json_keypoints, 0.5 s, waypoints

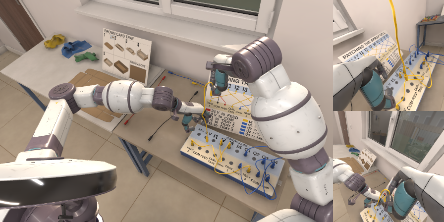R 656 -78 513, -14 24 -96, 87 49 -1, 0, tips 24 44 134, 28 65 136, 9 55 79. L 677 4 185, -12 -21 -97, -87 50 0, 20, tips 24 -30 133, 25 -86 135, 8 -55 93. Base. Camera 165 -299 1084, 46 43 -78, 54 -83 -14
{"right": {"points": [673.0, -106.9, 628.0, 646.9, -82.9, 512.9, 664.3, -73.1, 512.8], "thumb": [23.9, 44.4, 133.9], "index": [28.0, 65.0, 136.0], "middle": [8.6, 55.1, 79.0]}, "left": {"points": [691.9, 28.7, 301.5, 660.1, 13.8, 185.0, 694.5, -6.0, 184.9], "thumb": [24.3, -30.2, 133.0], "index": [25.2, -86.0, 135.2], "middle": [8.4, -54.5, 93.2]}, "base": [0.0, 0.0, 0.000]}

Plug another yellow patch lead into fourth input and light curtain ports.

{"right": {"points": [673.0, -106.9, 628.1, 646.9, -82.9, 513.0, 664.3, -73.1, 512.9], "thumb": [24.4, 49.9, 131.6], "index": [28.8, 60.0, 133.4], "middle": [8.6, 55.2, 79.0]}, "left": {"points": [690.2, 24.4, 302.9, 658.2, 9.1, 186.5, 692.8, -10.8, 186.4], "thumb": [24.4, -30.4, 133.8], "index": [25.6, -85.4, 135.3], "middle": [8.4, -54.0, 92.7]}}
